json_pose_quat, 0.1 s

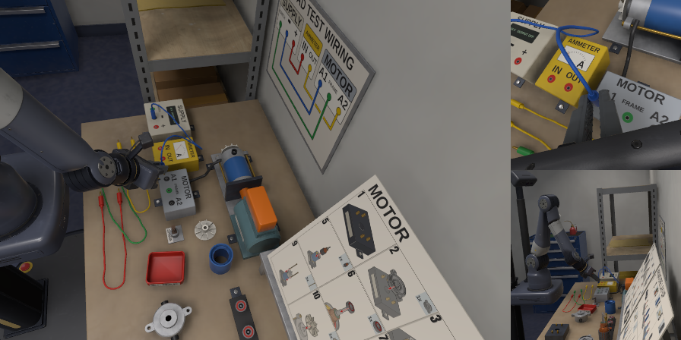R 419 11 112, 53 45 -72, 66 -75 1, 11. Base. Camera 430 -483 765, 28 53 -80, 94 -31 12
{"arm": {"position": [0.419, 0.011, 0.112], "rotation": [0.126, -0.867, -0.328, -0.354], "gripper": 0.011}, "base": [0.000, 0.000, 0.000]}

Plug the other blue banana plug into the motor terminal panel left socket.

{"arm": {"position": [0.418, 0.011, 0.107], "rotation": [0.130, -0.870, -0.317, -0.355], "gripper": 0.000}}
